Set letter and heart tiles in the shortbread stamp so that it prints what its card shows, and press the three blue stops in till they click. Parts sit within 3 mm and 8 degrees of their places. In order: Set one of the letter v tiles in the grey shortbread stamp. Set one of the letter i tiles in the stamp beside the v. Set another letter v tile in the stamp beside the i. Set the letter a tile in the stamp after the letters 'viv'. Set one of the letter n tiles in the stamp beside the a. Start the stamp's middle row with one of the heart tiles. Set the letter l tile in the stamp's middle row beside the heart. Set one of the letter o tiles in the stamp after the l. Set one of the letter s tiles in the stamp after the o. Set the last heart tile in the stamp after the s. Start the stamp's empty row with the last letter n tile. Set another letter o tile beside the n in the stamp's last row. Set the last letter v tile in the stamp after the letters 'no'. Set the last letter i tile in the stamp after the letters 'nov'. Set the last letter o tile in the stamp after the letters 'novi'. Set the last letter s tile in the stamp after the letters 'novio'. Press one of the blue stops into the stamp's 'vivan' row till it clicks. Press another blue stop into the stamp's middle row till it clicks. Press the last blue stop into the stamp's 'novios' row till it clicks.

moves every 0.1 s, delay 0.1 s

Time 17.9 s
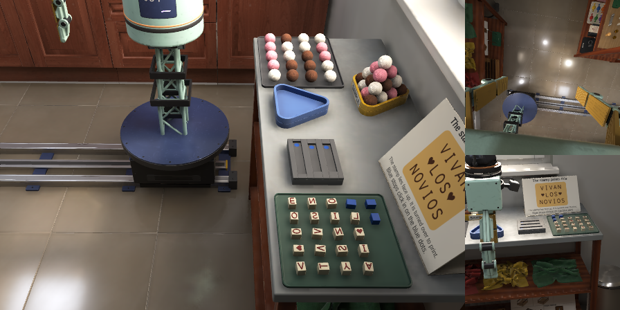C543 R383627483500600500400500499176e406444544

hold
B500505500
B500517500
B500529500
B500532501
B500523500
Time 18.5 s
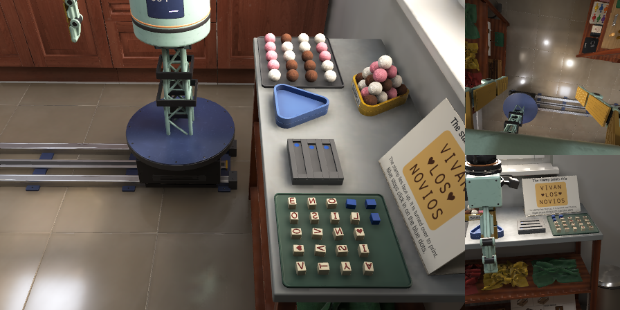C543 R394627483500600500400500499176e415444544

hold
hold
hold
hold
hold
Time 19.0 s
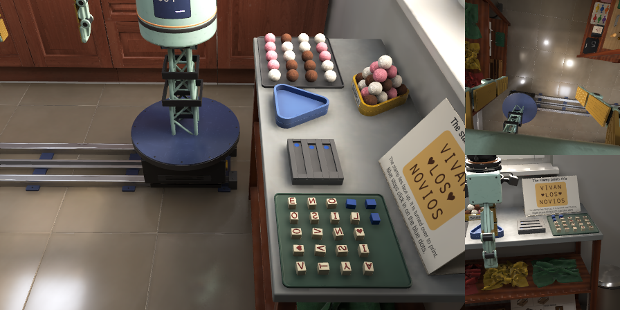C543 R395627484500600500400500499176e418444544

hold
R509501496500500500484
R520503492
R534505487
R545506482
R554507478
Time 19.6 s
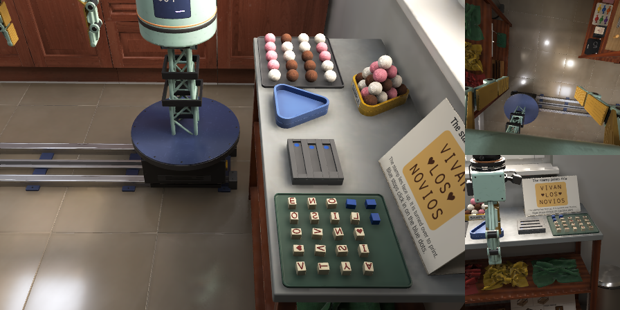C543 R406629479499600500400499499160e426445539

R559508476
R561508476
R562509476499501498500
R561508475499501498500
R561508476
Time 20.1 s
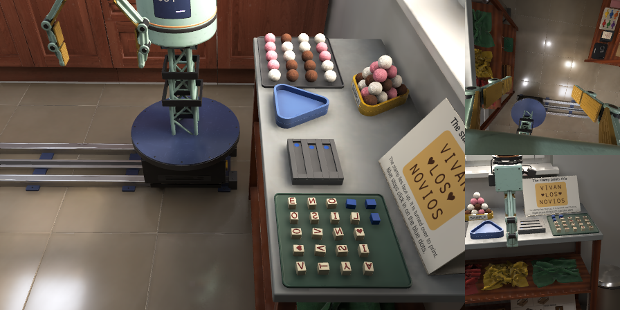C543 R438633466498600501400498500160e446451529

R562509476
R562509476
R562509476
R561508475
R561508475
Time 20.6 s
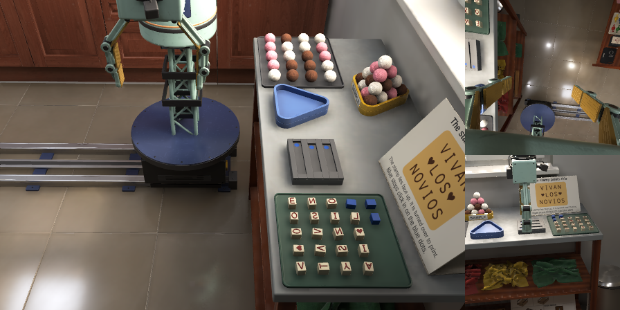C543 R471638453498600501400498500160e467459521

R561509475499501498500
R562509476
R562509475
R561509475
R561509475
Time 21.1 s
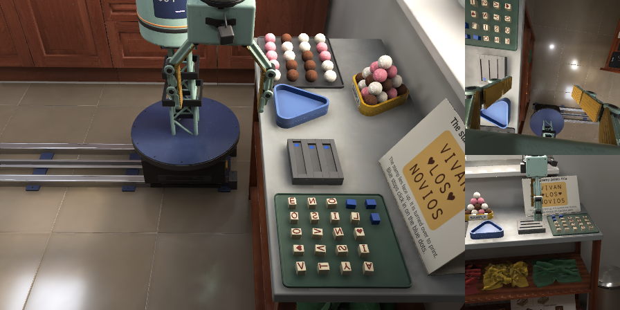C543 R504642439498600502400498501160e487472514

R562509475
R562509475
R561509475498501498500
R560509475
R555508477
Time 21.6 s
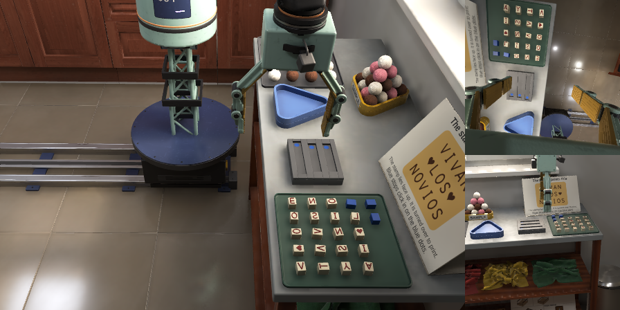C543 R537647426498600502400498503160e506489508

R547508481
R534505486
R521504490
R509503495
R502504498
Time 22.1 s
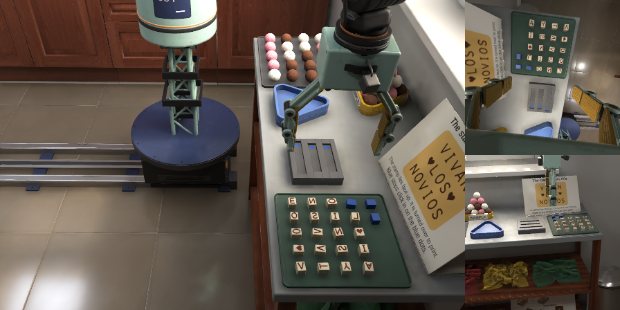C543 R556650418498600501400498502160e515500506

hold
hold
R500500499
hold
hold
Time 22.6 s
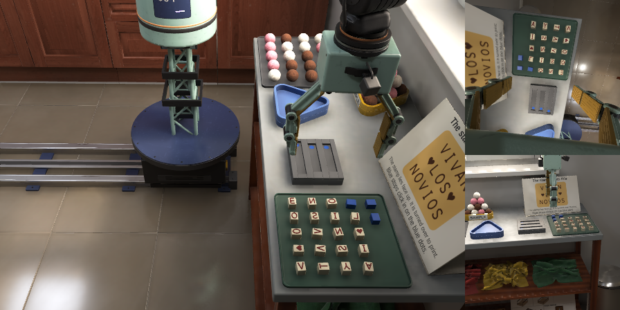C543 R556650418499600500400499502160e514500506

hold
R498505489500501500460
R495513476500502500460
R492523460500502499460
R489528450500503499460
